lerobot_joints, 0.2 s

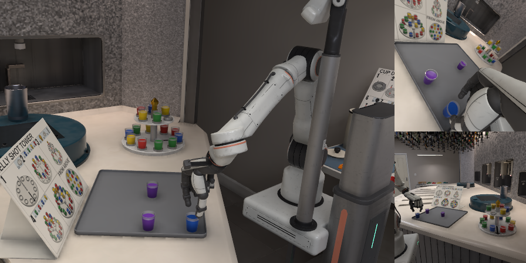R joints -97 13 107 -63 93 97, 131 479 86, 0 0 -100, 97 -26 0, 30, tips 21 31 176, 22 102 178, 9 62 105, -14 58 94, -30 56 85. Torso joints 455. Camera -687 1247 719, 69 -64 -33, -66 -74 6
{"j1.pos": -97.2, "j2.pos": 13.4, "j3.pos": 106.7, "j4.pos": -62.5, "j5.pos": 93.3, "j6.pos": 97.1, "grip.pos": 22, "thumb_x.pos": 21.0, "thumb_y.pos": 31.1, "thumb_z.pos": 176.2, "index_x.pos": 21.7, "index_y.pos": 102.2, "index_z.pos": 178.1, "middle_x.pos": 9.1, "middle_y.pos": 62.1, "middle_z.pos": 105.2, "ring_x.pos": -14.2, "ring_y.pos": 57.6, "ring_z.pos": 93.7, "little_x.pos": -30.3, "little_y.pos": 55.6, "little_z.pos": 84.7, "t1.pos": 454.5}

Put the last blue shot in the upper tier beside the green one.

{"j1.pos": -97.1, "j2.pos": 14.0, "j3.pos": 107.2, "j4.pos": -62.2, "j5.pos": 92.1, "j6.pos": 98.3, "grip.pos": 22, "thumb_x.pos": 21.1, "thumb_y.pos": 31.2, "thumb_z.pos": 176.2, "index_x.pos": 21.6, "index_y.pos": 101.5, "index_z.pos": 178.0, "middle_x.pos": 9.1, "middle_y.pos": 62.3, "middle_z.pos": 104.9, "ring_x.pos": -14.3, "ring_y.pos": 57.7, "ring_z.pos": 93.0, "little_x.pos": -29.9, "little_y.pos": 55.7, "little_z.pos": 84.6, "t1.pos": 454.5}
